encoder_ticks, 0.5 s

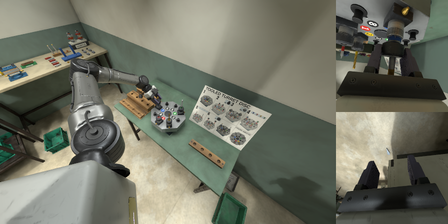R joints 108 89 -90 132 102 -103 6, 322 -411 401, 0 0 -100, 62 -79 0, 61. L joints 82 111 -117 89 145 -46 85, 255 662 168, 51 -39 -77, 61 80 0, 41. Torso joints 432. Base. Head 75 52. Camera 179 73 769, 16 60 -78, 97 -25 0
3276,3065,1020,3550,3210,878,2116,61,2979,3307,713,3065,3701,1528,3018,41,432,0,0,2048,2905,2634

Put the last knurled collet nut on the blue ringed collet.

3276,3065,1020,3550,3210,878,2115,61,2998,3289,663,3047,3729,1547,2983,1,432,0,0,2048,2905,2634
